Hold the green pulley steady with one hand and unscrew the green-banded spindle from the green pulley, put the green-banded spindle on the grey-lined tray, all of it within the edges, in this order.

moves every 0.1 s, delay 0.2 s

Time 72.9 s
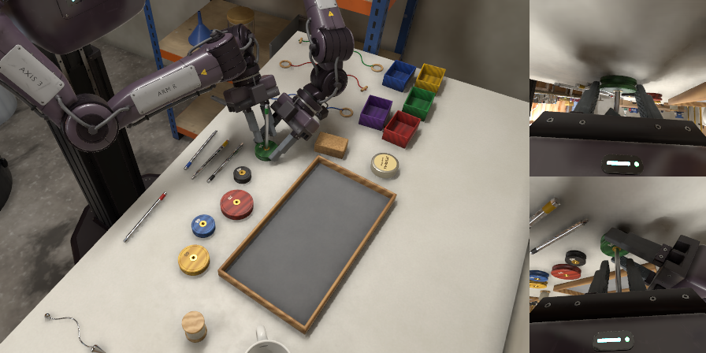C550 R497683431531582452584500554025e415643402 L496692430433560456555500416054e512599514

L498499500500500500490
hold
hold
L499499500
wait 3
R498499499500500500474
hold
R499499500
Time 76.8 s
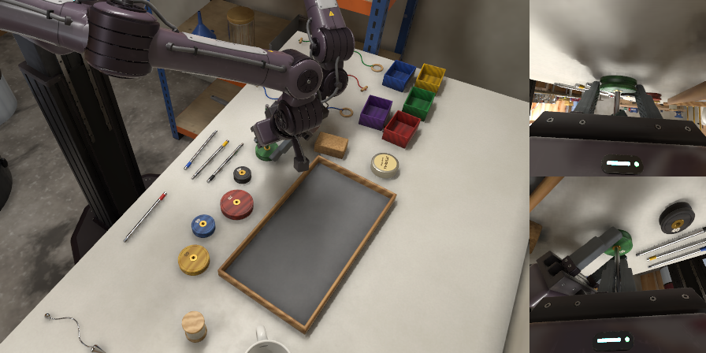C550 R498683431474581552411500455018e445592391 L496692430433560456555500417054e512599514

hold
hold
hold
hold
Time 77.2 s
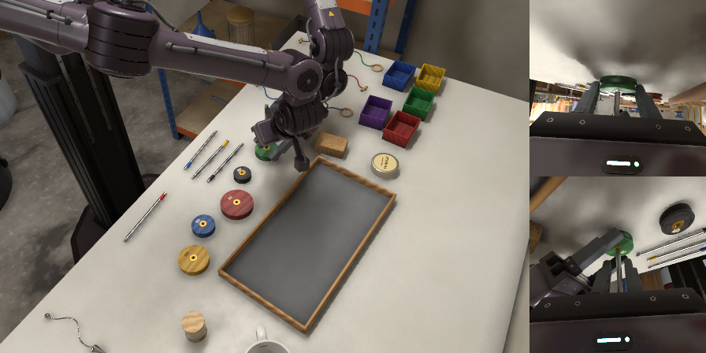C550 R498683431474582552411500455020e445592391 L496692430433560456555500416054e512599514

hold
hold
R495499501
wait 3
R497501500500513500500e490505474
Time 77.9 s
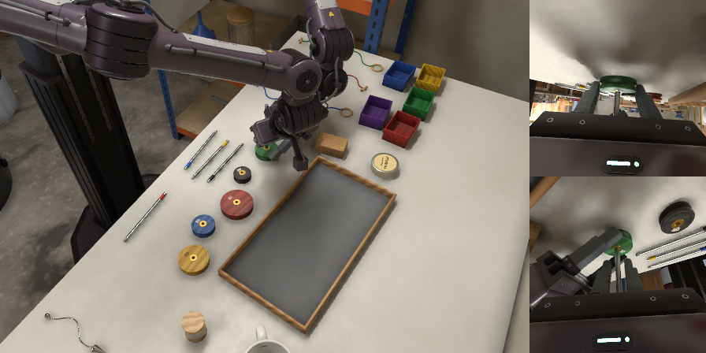C550 R497683431474582552411500455020e444592390 L496692430433560456555500416054e512599514

R496501500499527500500
R497499499500537500500
R499498499500545500500
R500498500500550499500e449532456
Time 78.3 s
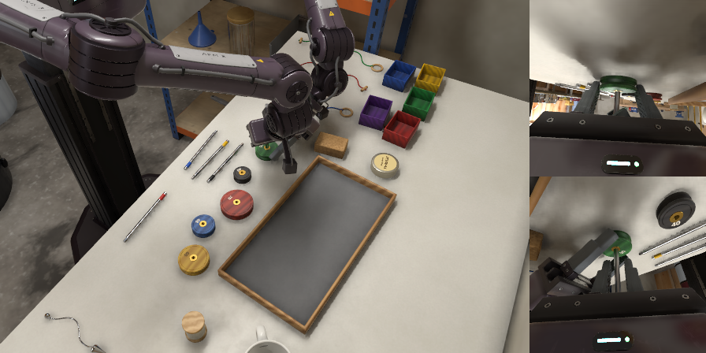C550 R497684432484582555404499473020e439595377 L496692430433560456555500417054e512599514

R500498500500554499500
R500498501500555500500
R499499500500555500500
R499500500500555500500e490525509
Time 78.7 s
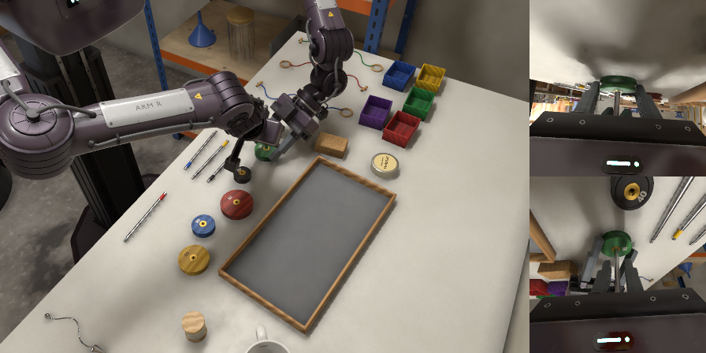C550 R497683431532582547417500556020e413612356 L495692430433560456555500416054e512599515

R500500499500556500500
R500500500500555500500
R499500501499555500500
R500499501499555499500
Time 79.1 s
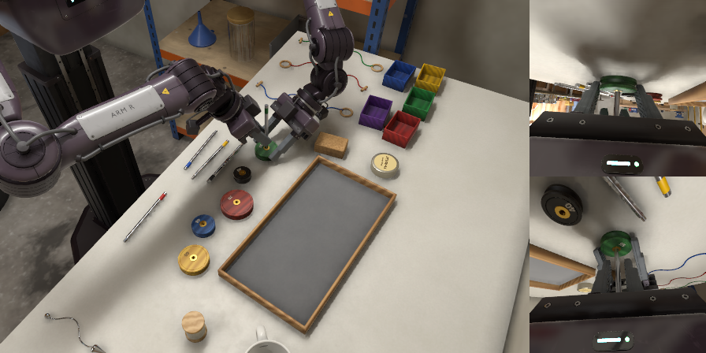C550 R497683431555582513478499597020e411621360 L495692430433560456555500417054e512599514

R499499501499555500500
R497500500499548501500
R496501501499537501480
R498500500499522500500
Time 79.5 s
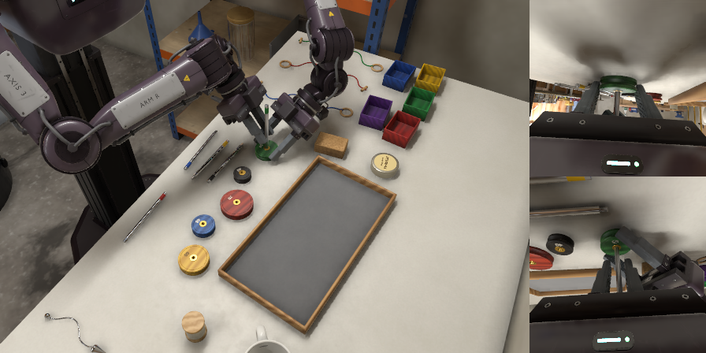C550 R497683431543583463566499575020e413644396 L496692430433560456555500417054e512599514

hold
hold
hold
hold
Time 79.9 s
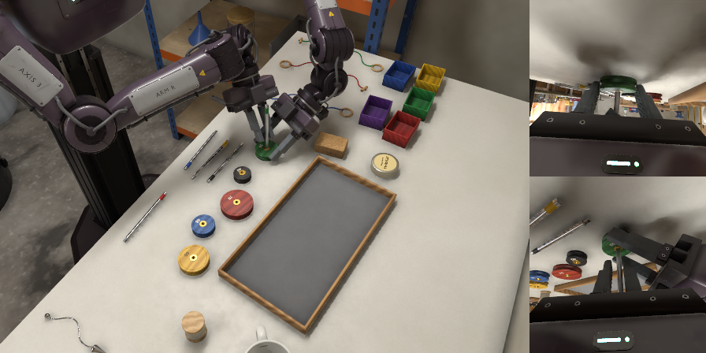C550 R497683431531582452584500554010e414643402 L495692430433560456555500416054e512599514

hold
R499499501500492500500
R499499501500481500500
R499499500500468500500
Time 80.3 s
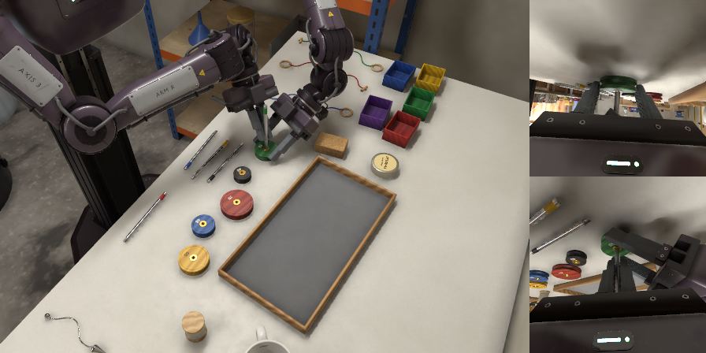C550 R497683431534582454581500559007e414643400 L495692430433559456555500416054e512599514

R499499500500458500500
R499499500500454500500
R499499500499453500500
R498499500499452500500
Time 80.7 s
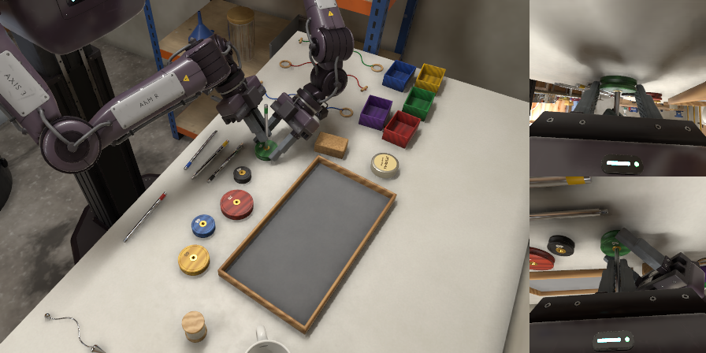C550 R497683431552582476542499591007e412640386 L495692430433560455555500417054e512599514

R498499500500452501500
R498499501500452500500
R498499501500452500500
R499499501499452500500
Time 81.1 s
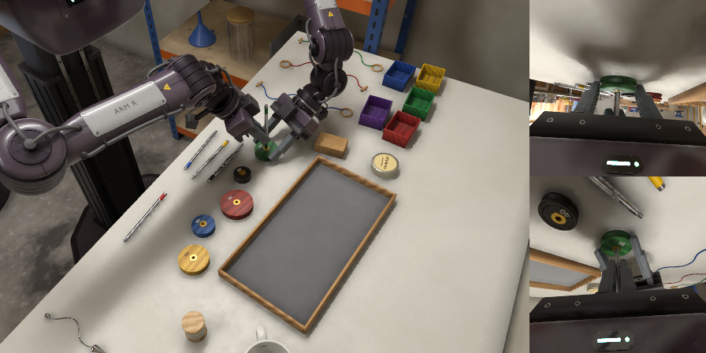C550 R497683431553582523461499592007e411617357 L495692430433560456555500417054e512599514

R499499501499453500500
R499499501500453500500
R498499501500452500500e541472522
R498500501500452499500
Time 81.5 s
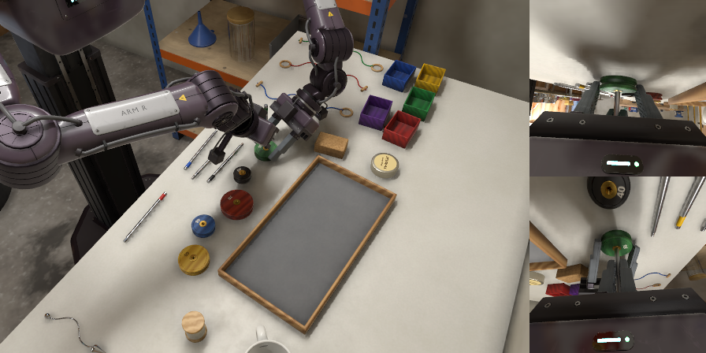C550 R497683431523582552409499542007e418608358 L495692430433560456555500417054e512599515

R497501501500453500500
R497500501500459500500
R498500501499468499513
R498499501499480499500
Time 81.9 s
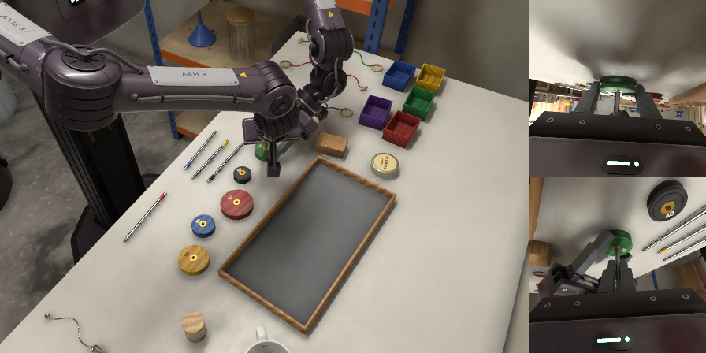C550 R497683431487581557402499480007e435597371 L495692430433560456555500416054e512599515

R498499500500491499500
R497499500500497499500
hold
hold
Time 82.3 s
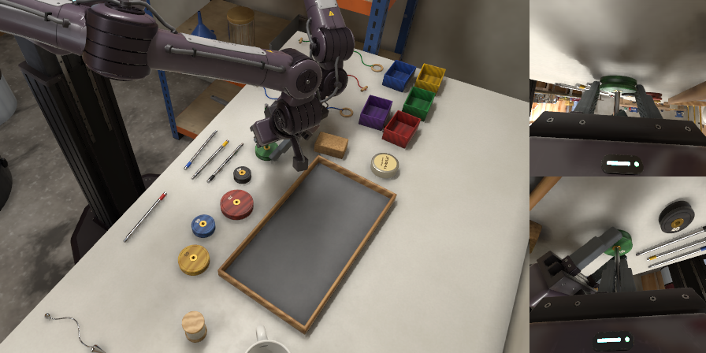C550 R497683431474582552411500455020e444592389 L496692430433560456555500417054e512599515

hold
hold
hold
hold
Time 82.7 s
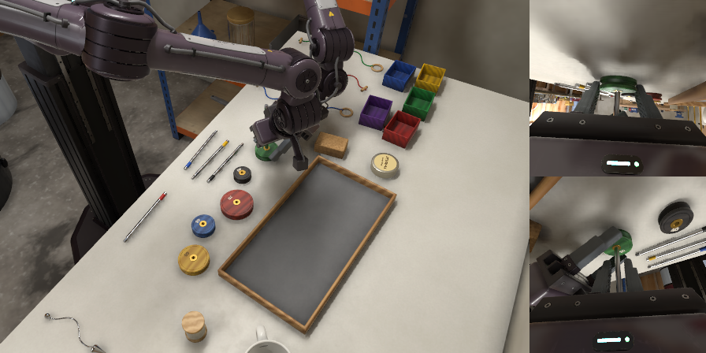C550 R497683431474582551411500455020e444592389 L496692430433560456555500417054e512599514

R496501500500513501500
R496501500500527501500e475516450
R497500499500537500500e460523439
R498499499500545499500
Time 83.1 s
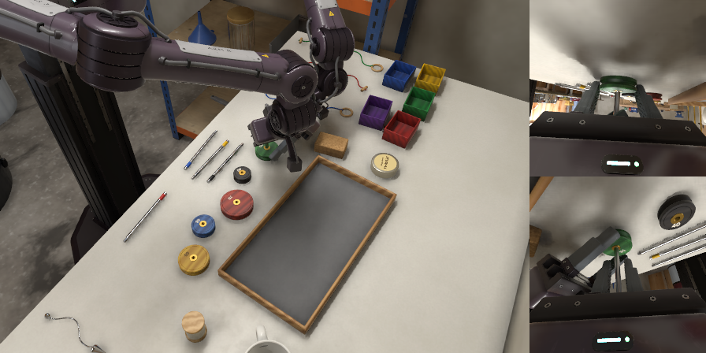C550 R497684432481582554405499468020e442593385 L496692430433560456555500417054e512599514

R500498500500550499500
R500497501500554500500
R500498501500555500500e463528485
R500499500500555500500
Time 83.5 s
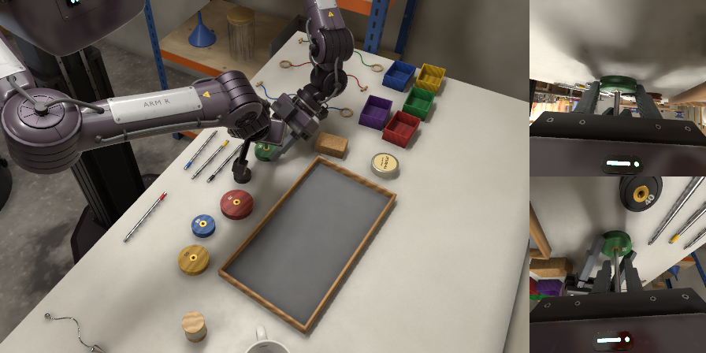C550 R497683431526582551412499547020e417610357 L495692430433560456555500416054e512599515

R500500500500555500500
R499501499500555500500e503527521
R499500500499555500500
R500499500499555499500
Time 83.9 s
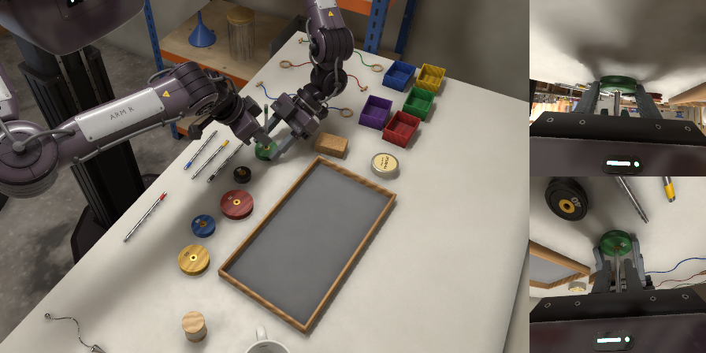C550 R497683431555582514477499597020e411622360 L495692430433560456555500416054e512599514

R501499501499555499500
R499500501499555500500
R496500501499548501500
R496500501499537501480
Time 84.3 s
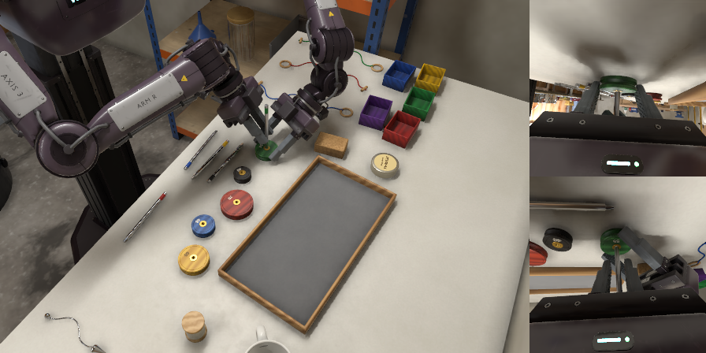C550 R498683431550582473550498587020e413638381 L496692430433560456555500416054e512599514

R498500500499522500500
R498500500499508500500
hold
R499499501
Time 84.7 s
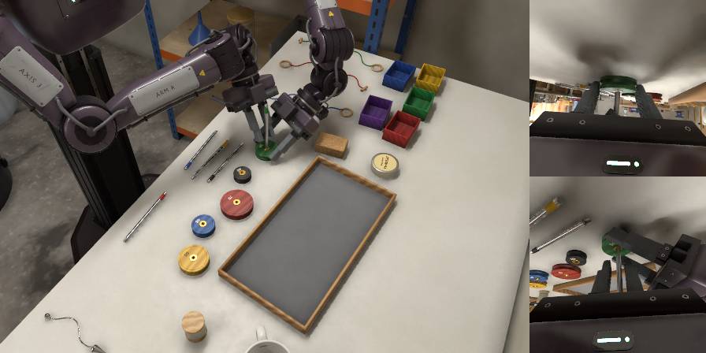C550 R497683431531582452584500554020e414644402 L496692430433560456555500416054e512599514

hold
hold
hold
hold
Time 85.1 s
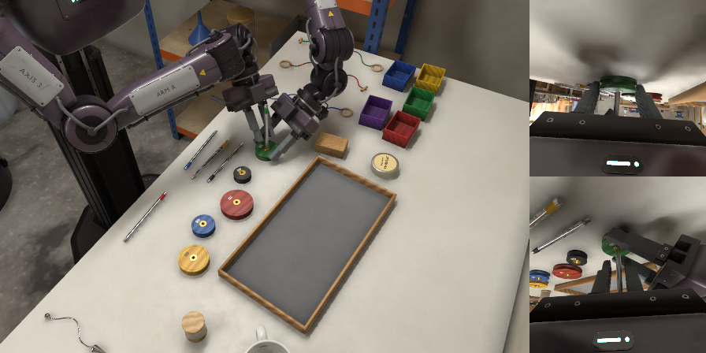C550 R497683431531582452584500554015e415644402 L495692430433560456555500416054e512599514

hold
hold
R498499499500492500500
R498499500500480500500
R499499499500468500500
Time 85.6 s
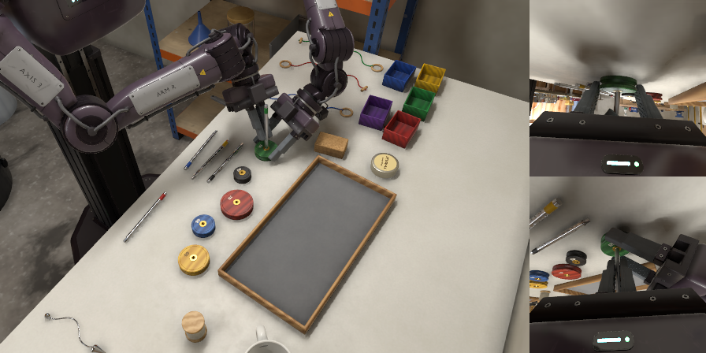C550 R497683431532582453583500556006e414644400 L495692430433560456555500417054e512599514

R500499499500459500500
R500499500499454500500
R499499500499452500500e505452430
R498499500500452501500
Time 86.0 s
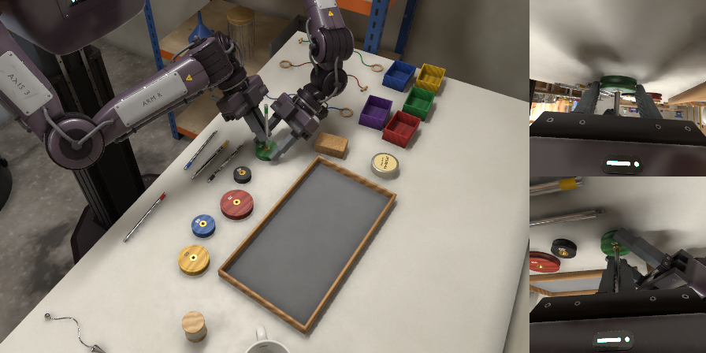C550 R497683431550582471551499586006e412641387 L496692430433560456555500417054e512599514

R498499500500452501500
R498499501500451500500e494467470
R498499501500452500500
R499499501500452500500
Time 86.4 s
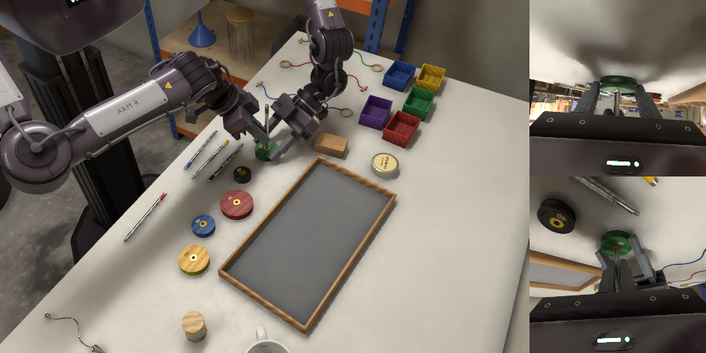C550 R497683431556582512479500598006e411621361 L496692430433560456555500417054e512599515

R499499501500452500500e520476501
R499500501500452499500
R498500501499453499500
R498500502499453500500
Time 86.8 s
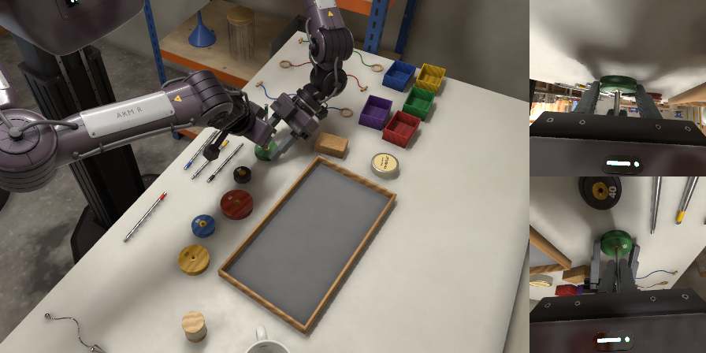C550 R497683431528582550413499549007e418607358 L495692430433560456555500417054e512599515

R497501502500453500500e552467552
R497500502500459499500
R497500501499468499513
R498499501499480499500
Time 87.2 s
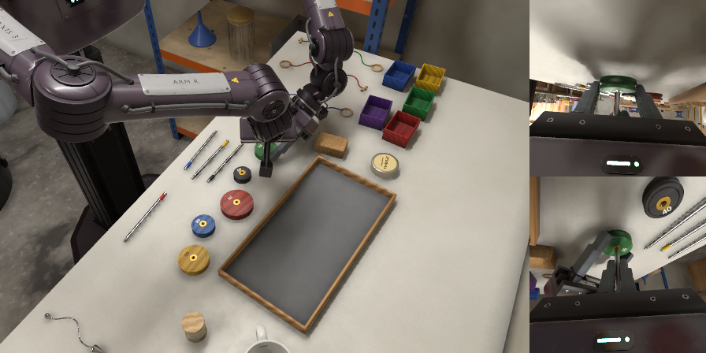C550 R497683431488581557402499480007e439594377 L495692430433560456555500416054e512599515

R498499501499490499500
hold
hold
hold
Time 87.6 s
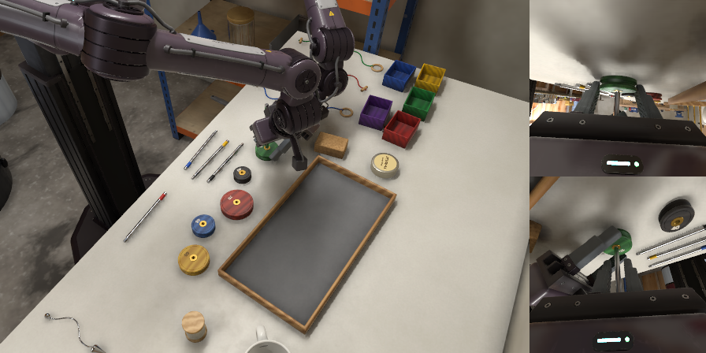C550 R497683431474582551411500455020e444591389 L496692430433560456555500417054e512599514

R498499500500500500500
hold
hold
hold
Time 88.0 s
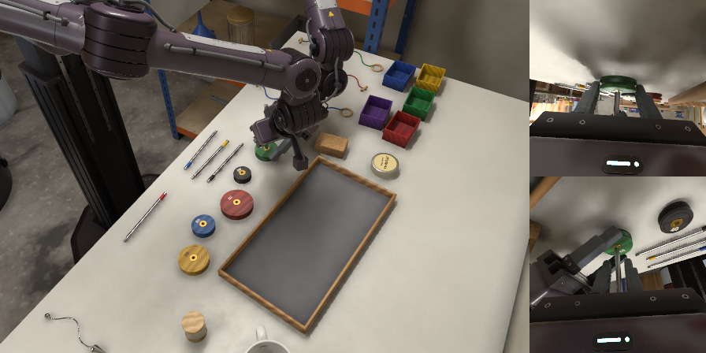C550 R497683431474582551411500455020e444591390 L496692430433560456555500416054e512599514

R496501500500513500500
R496502501500527500500
R497500499500538500500
R498498499500545500500e452530445
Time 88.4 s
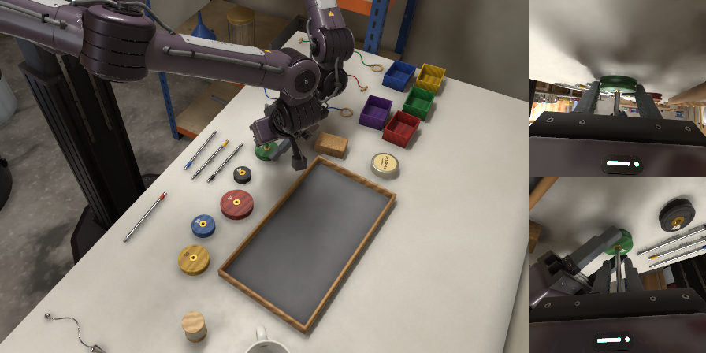C550 R497683432478582553408500462020e442593384 L496692430433560456555500417054e512599514

R499497499500550499500
R500498501500553499500
R500499501500555500500
R500499501500555500500e476525497
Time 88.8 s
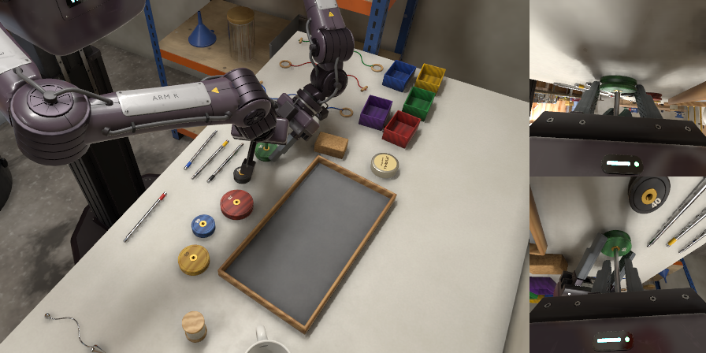C550 R497683431521582553407500537020e416610357 L495692430433560456555500416054e512599514

R500500500500556500500
R499500499500556500500
R499500500500555500500
R500500501499555500500
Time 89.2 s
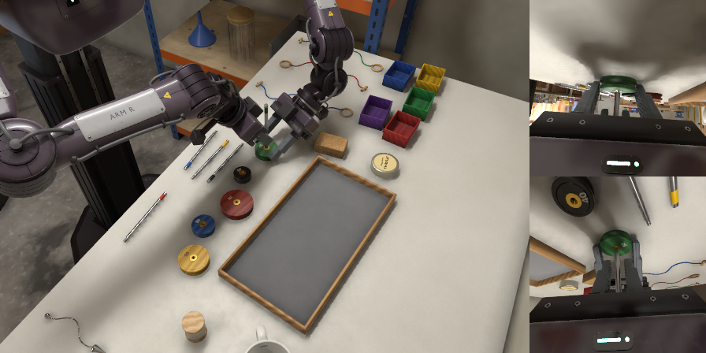C550 R497683431553582519468499595020e410622361 L495692430433560456555500417054e512599514

R501499501499555499500
R499499501499555500500
R496500500499547501500
R496500501499536501480
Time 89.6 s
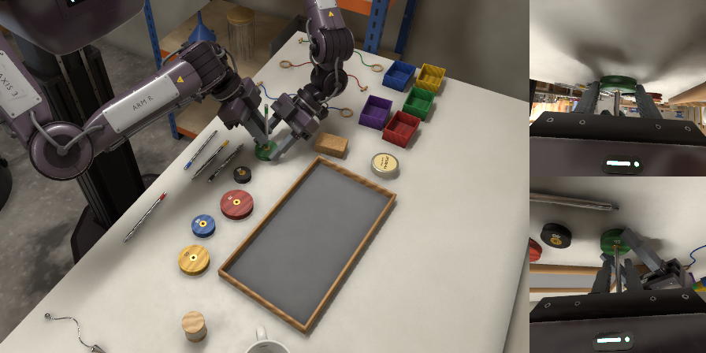C550 R498683431550582472550499587020e412642390 L496692430433560456555500416054e512599514

R498500500499522500500
R498500501499508500500
hold
hold
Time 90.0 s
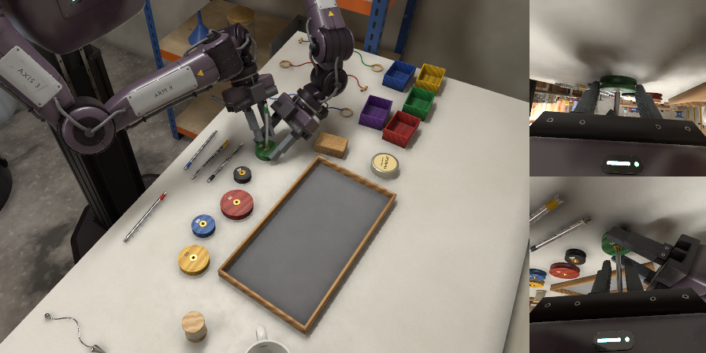C550 R497683431531582452584500554018e414643402 L496692430433560456555500416054e512599514

R499499500
hold
R499499500500492500500
R499499500500481500500
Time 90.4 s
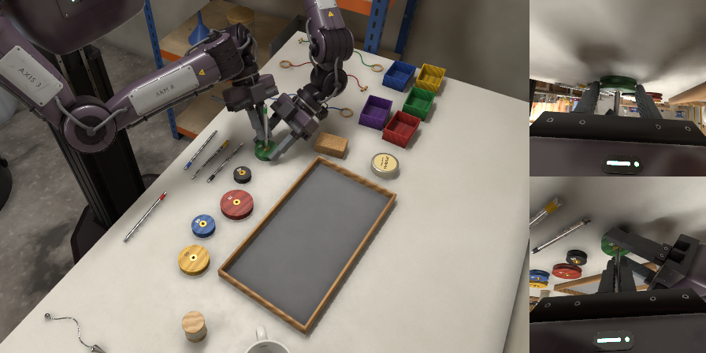C550 R497683431531582452584500554007e414643402 L495692430433560456555500416054e512599514

R499499499500468500500
R499499500500458500500
R499499500500454500500
R499499500499453500500
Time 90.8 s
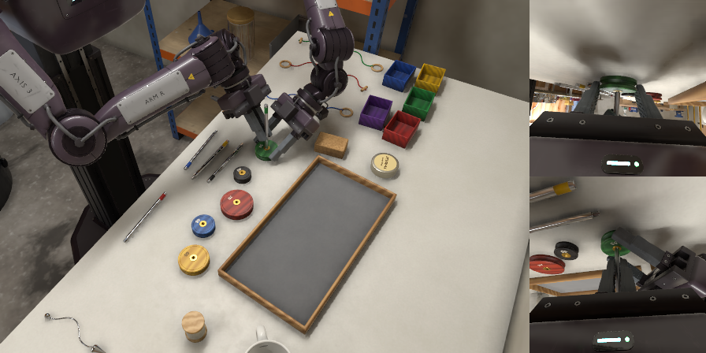C550 R497683431547582467558499581007e412643393 L496692430433560456555500417054e512599514

R499499500499452500500
R499499500500451500500
R498499501500452500500
R498499501500452500500
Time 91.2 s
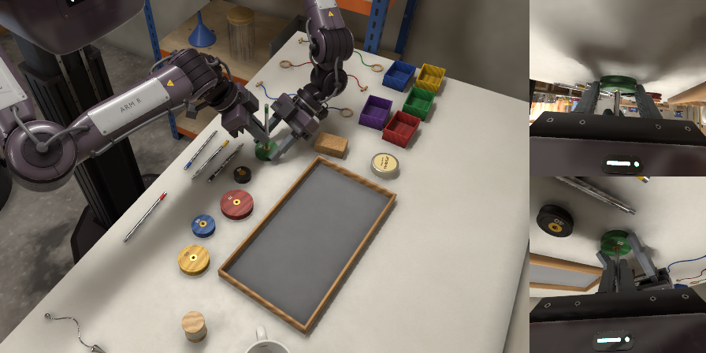C550 R497683431557582507488500599007e412625365 L496692430433560456555500417054e512599514

R499499501500452500500
R499499501499452499500
R499499501499453499500
R498499501500453500500e541471521
